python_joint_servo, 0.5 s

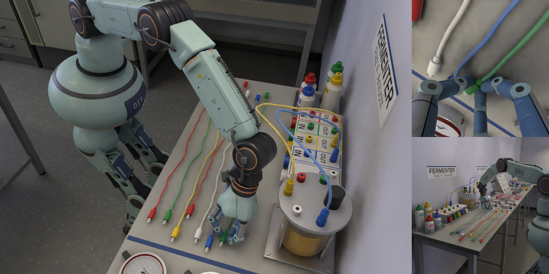R joints 30 64 57 -17 53 -25, 517 -406 11, -12 -27 -96, 99 8 -15, 8, tips 0 -19 145, 6 5 142, -7 4 143. Torso joints 289. Base. Camera 602 -827 756, -23 69 -69, 95 31 -1
arm.servo_j([0.532, 1.117, 0.993, -0.298, 0.918, -0.444])
arm.gripper.move(0.008)
arm.move_thumb(0.000, -0.019, 0.145)
arm.move_index(0.006, 0.005, 0.142)
arm.move_middle(-0.007, 0.004, 0.143)
torso.move(0.289)
base.move(0.000, 0.000, 0.000)

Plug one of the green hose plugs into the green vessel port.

arm.servo_j([0.527, 0.964, 1.134, -0.297, 0.898, -0.387])
arm.gripper.move(0.007)
arm.move_thumb(0.000, 0.002, 0.135)
arm.move_index(-0.010, -0.006, 0.129)
arm.move_middle(0.013, -0.009, 0.129)
base.move(0.000, 0.000, 0.001)
